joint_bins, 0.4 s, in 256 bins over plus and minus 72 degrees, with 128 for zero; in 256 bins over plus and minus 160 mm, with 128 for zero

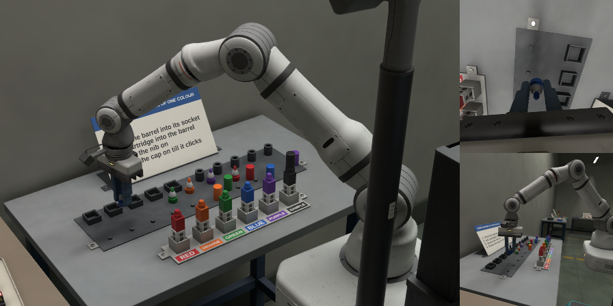R joints -37 43 85 0 52 -70, 554 371 87, 1 1 -100, 96 29 1, 23. Torso joints 490. Base. Camera -820 907 1036, 74 -45 -49, -52 -85 -1

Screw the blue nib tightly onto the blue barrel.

135 108 154 128 122 83 41 128 128 128 128
